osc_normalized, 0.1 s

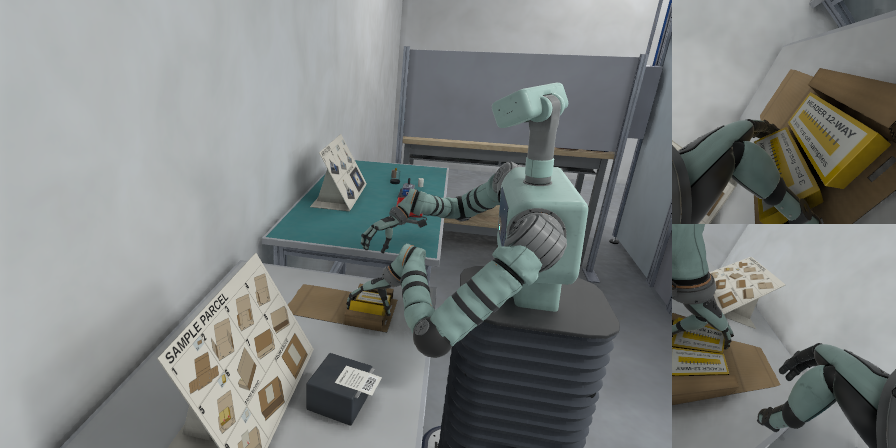R 443 -117 135, 23 27 -94, 77 54 34, 50, tips 13 8 104, 18 71 105, 3 71 105. L 424 69 24, 5 16 -98, -100 0 -5, 81, tips 10 17 101, 21 -99 98, 3 -98 102. Base. Camera 262 1252 787, 20 -90 -38, -97 -23 2

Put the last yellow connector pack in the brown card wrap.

[0.000, 0.000, 0.000, 0.000, 0.000, 0.000, -0.25, 0.000, 0.000, 0.000, 0.000, 0.000, 0.000, 0.000, 0.000, 0.000, 0.000, 0.000, 0.000, 0.000, 0.000, 0.000, -1.00, 0.027, 0.017, -0.020, -0.007, -0.021, -0.017, 0.000, -0.006, -0.010, 0.000, 0.000, 0.000]
